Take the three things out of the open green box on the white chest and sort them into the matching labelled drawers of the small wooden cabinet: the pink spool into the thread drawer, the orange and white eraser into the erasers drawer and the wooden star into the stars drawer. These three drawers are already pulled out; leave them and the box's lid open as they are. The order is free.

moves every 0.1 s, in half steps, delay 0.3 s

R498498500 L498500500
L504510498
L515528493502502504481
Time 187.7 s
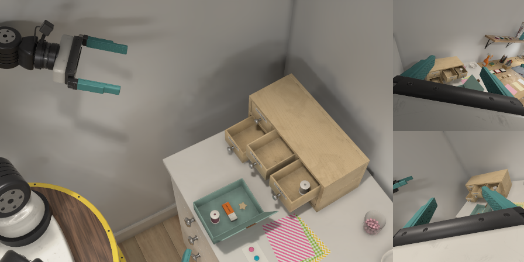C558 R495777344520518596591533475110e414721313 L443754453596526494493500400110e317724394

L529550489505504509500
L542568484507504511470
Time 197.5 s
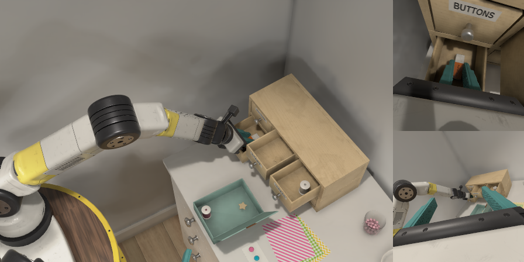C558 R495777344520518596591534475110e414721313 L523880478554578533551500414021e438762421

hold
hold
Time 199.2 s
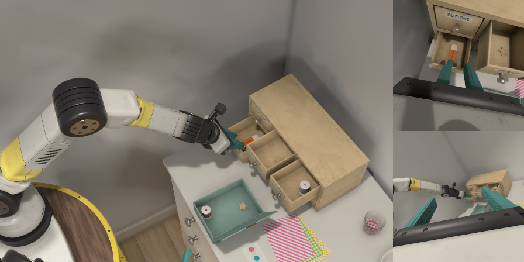C558 R495777344519517597591534476110e414721313 L509859461550581529550500413028e418738415

L440508406493502509500
L442514406495504512500
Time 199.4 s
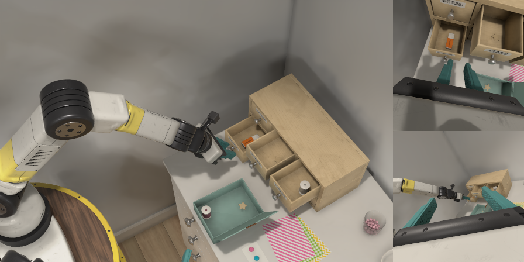C558 R495777344519517597591534476110e414721313 L502858451547584528549501413028e414735410

L446520407495504512500
L454528411495502510500
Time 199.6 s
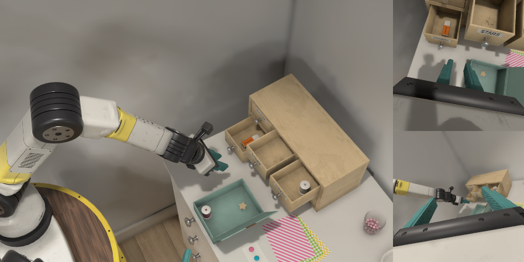C558 R495777344519517597591534476110e414721313 L494859438544586525548500412043e410732406

L465534423495502508500
L484538450
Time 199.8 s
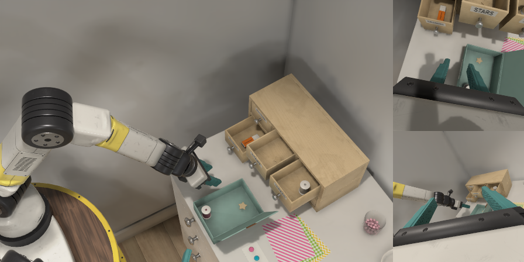C558 R495777344519517597591534476110e414721313 L490860431542588523547501412043e408731401

L500536476498500502500
L505522492498500502500
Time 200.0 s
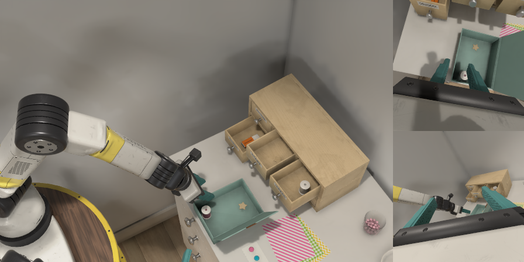C558 R495777343520517597591534476110e414721313 L485865419538590521546501411043e409732396

L500506498
hold
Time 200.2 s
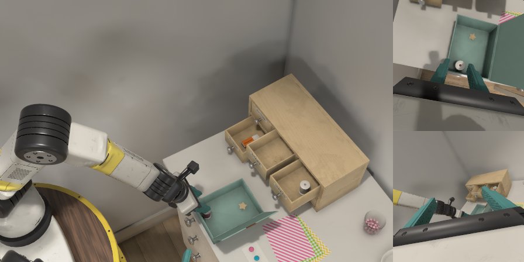C558 R495777343520518596591534475110e414721313 L485868417538590521546501411043e411734393

hold
L502512504
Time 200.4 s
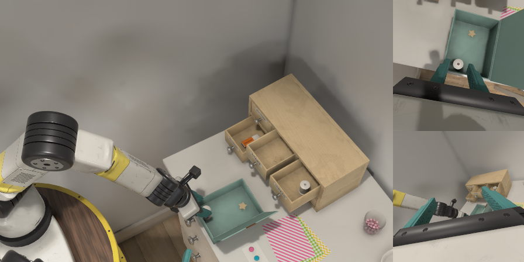C558 R495777344520518596591534475110e414721313 L486870416537591520546501411043e412735393

L506526505
L506532505
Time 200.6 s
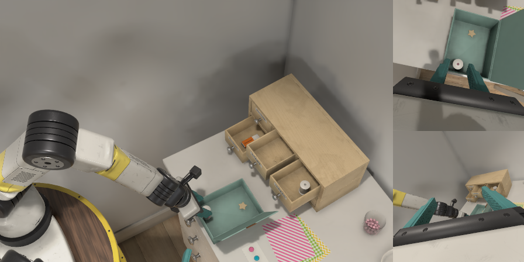C558 R495777344520518596591534475110e414721313 L486870416537591520546500411043e412735393

L504530504
L502524504
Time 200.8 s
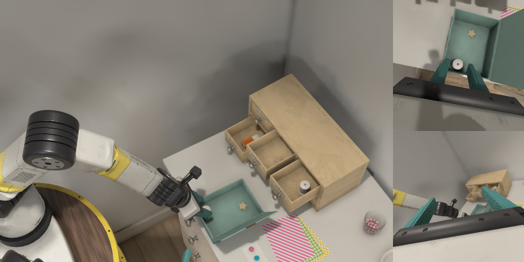C558 R495777344520518596591534475110e414721313 L486872416537591520546501411043e415737392

L500518504
L500508500
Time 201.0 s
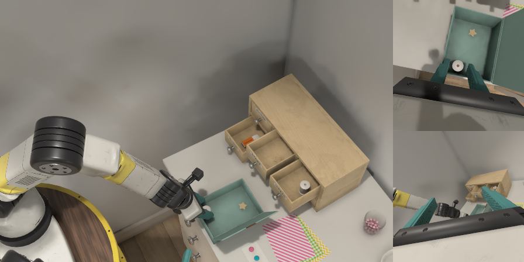C558 R495777344520518596591534475110e414721313 L487876417537591520546500411043e418739390

L498502500
hold
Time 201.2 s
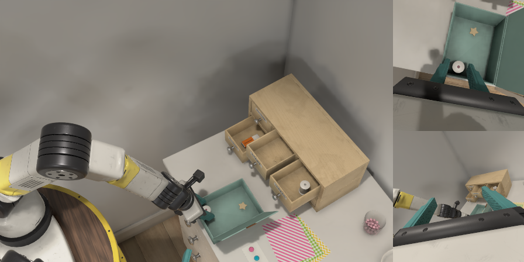C558 R495777344520518596591534475110e414721313 L488878417537591520546500411043e419741389

hold
L498498500500500498478
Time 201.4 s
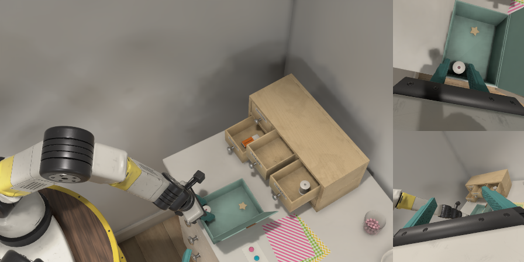C558 R495777344520518596591534475110e414721313 L488879417537591520546500411043e420742388

hold
hold
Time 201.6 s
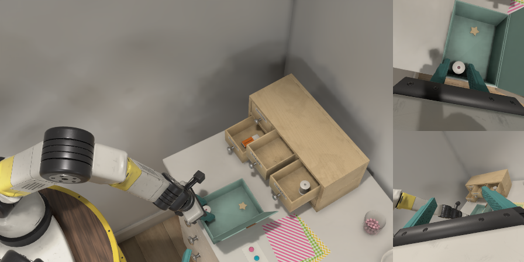C558 R495777344520518596591534475110e414721313 L488879417537591520546500411043e420742388

hold
hold
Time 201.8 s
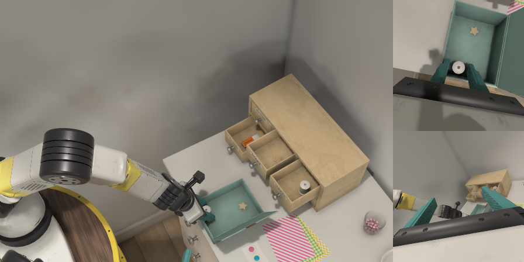C558 R495777344520518596591534475110e414721313 L488879417538590520546500411043e419742387

hold
hold
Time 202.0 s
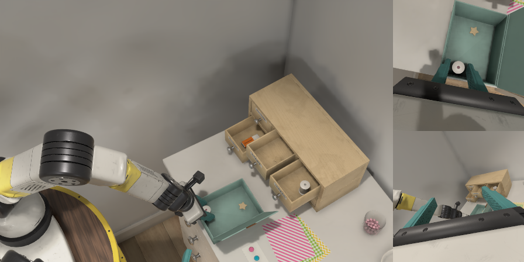C558 R495777344520518596591534475110e414721313 L488879417538590520546500411027e419742387

L498500502500500500492
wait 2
L498484502
L498464502
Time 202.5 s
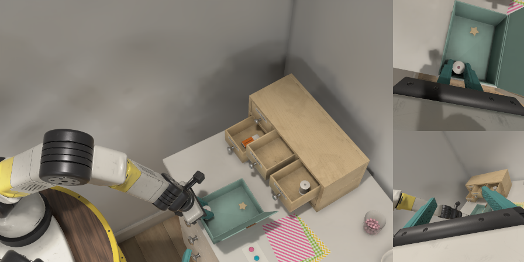C558 R495777344520518596591534475110e414721313 L488879417538590520546500411027e420742387

L504442500e467462551
L514428499e464460565
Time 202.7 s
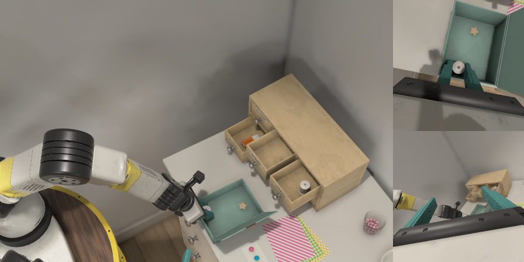C558 R495777344520518596591534475110e414721313 L488879417538591520546500411027e419741388

L536422503e473470572
L558424505e488486567
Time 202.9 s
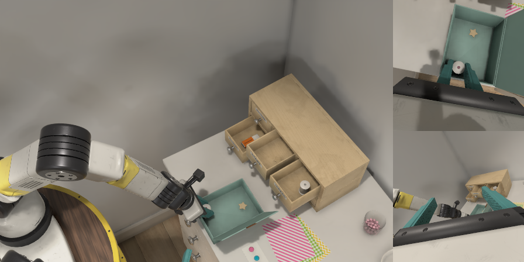C558 R495777344519518597591534476110e414721313 L488872417538590520546500411027e415737393

L570430504498498500500e503500556
L576436505498498500500e515510552
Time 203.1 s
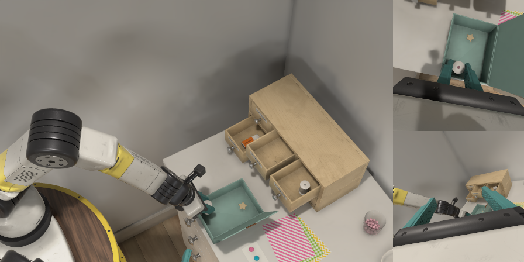C558 R495777344520518596591534476110e414721313 L492863417538590520546500411027e411733400

L580440505e524518542
L582444507e531526535
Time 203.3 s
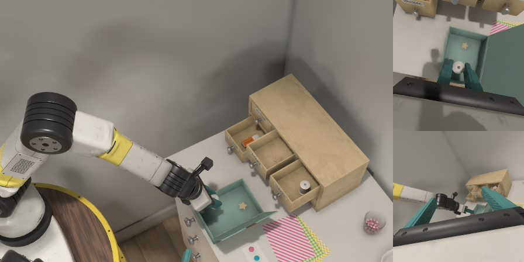C558 R495777344520518596591534475110e414721313 L498857418537591520546500411027e411732407

L584448506500498498500e539534532
L586452508
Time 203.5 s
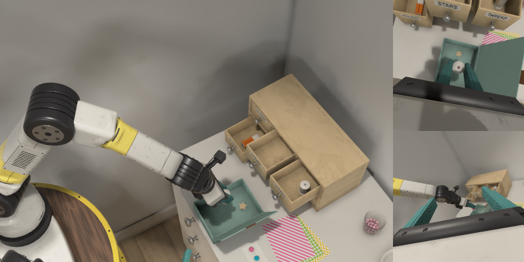C558 R495777344520518596591534475110e414721313 L509849418537591520547500412027e413734411

L590458508e552550523
L590464508e559560515
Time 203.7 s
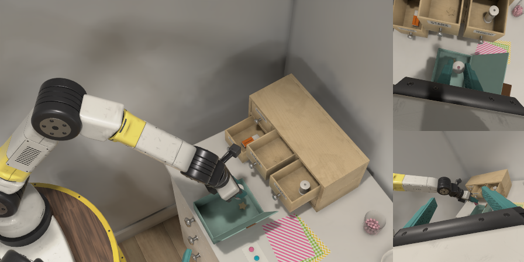C558 R495777344520518596591534475110e414721313 L516845419537591520547500412027e417738415

L587476510e563570512
L582488507500498498500e564576508
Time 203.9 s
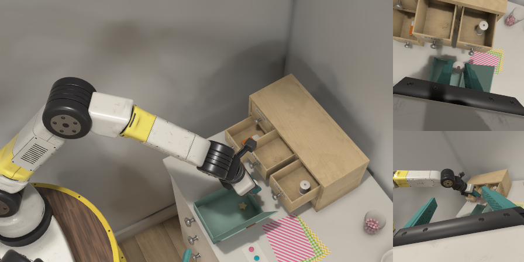C558 R495777344520518596591534475110e414721313 L526840420537591520548500412027e423743417

L560506507
L534520505
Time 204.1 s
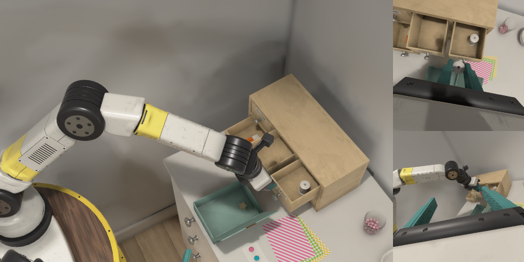C558 R495777344520518596591534475110e414721313 L536836421536591520548500412027e429750419

L514514501
hold
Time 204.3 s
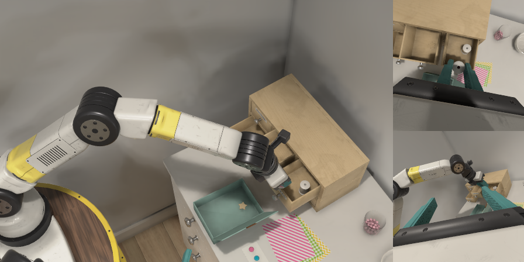C558 R495777344520518596591534475110e414721313 L545836421536591520549500413027e435757419

hold
L496498502
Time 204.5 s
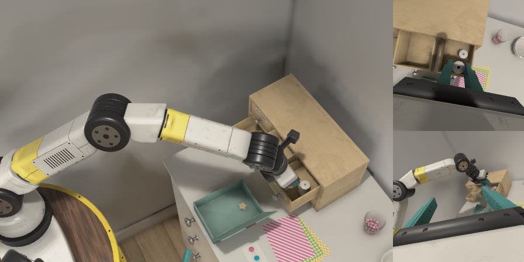C558 R495777344520518596591534475110e414721313 L548839422536591521549500413027e437760419

hold
hold
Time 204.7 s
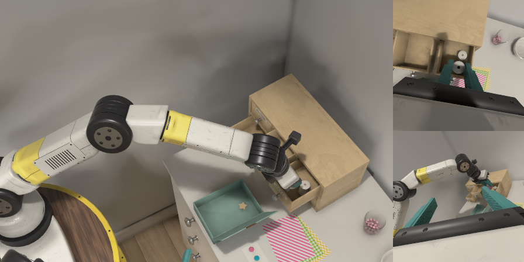C558 R495777344520518596591534475110e414721313 L548839422537591521549500413027e437760419

L500514502
L500534502
L502548504
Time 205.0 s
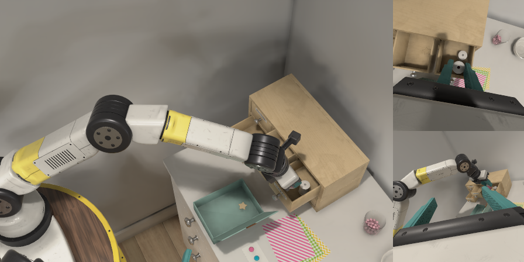C558 R495777344520518596591534475110e414721313 L548839422537591521549500413027e437760419

L502550504
L502544504
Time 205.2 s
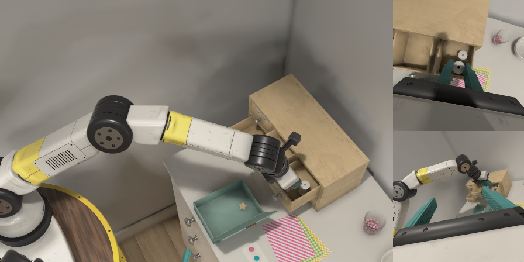C558 R495777344520518596591534475110e414721313 L549844422537591521549500413027e438761419

L500536502
L500524502
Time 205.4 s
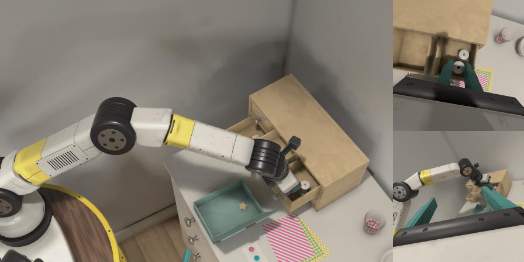C558 R495777344520518596591534475110e414721313 L549848422537591521549500413027e439763419

L498518502500500500510
L498508502500500500507
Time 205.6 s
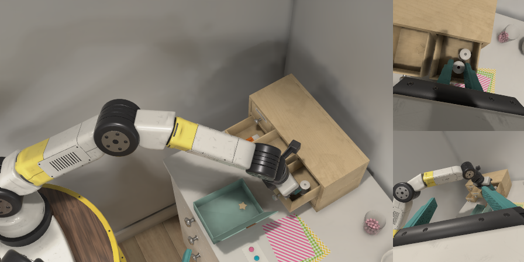C558 R495777344520518596591534475110e414721313 L550853423537591521549500413027e440765419

hold
hold
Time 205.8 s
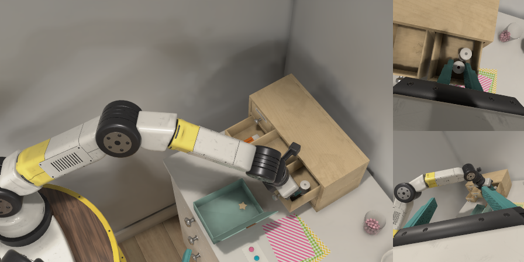C558 R495777344520518596591534475110e414721313 L550855423537591521549500413027e441766419

hold
hold
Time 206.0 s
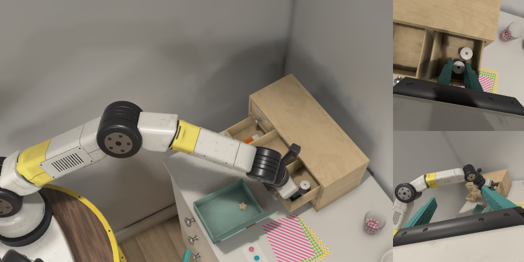C558 R495777344520518596591534475110e414721313 L550855423537591521549500413032e441767419

hold
hold
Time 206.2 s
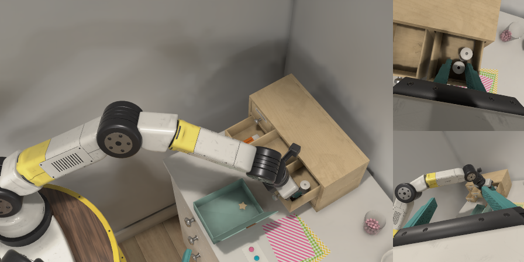C558 R495777344520518596591534475110e414721313 L550855423537591521549500413034e441767419

L494484499
L490466497
L484448495
L472440494500500498500
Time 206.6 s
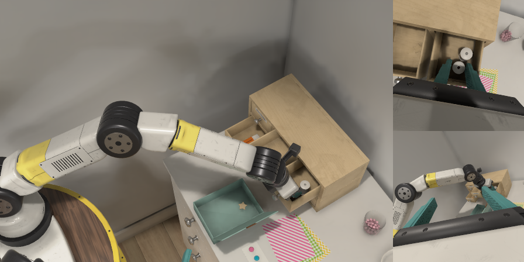C558 R495777344520518596591534475110e414721313 L550855423537591521549500413034e440766419

L446456493500502496500
L420484495502502496500
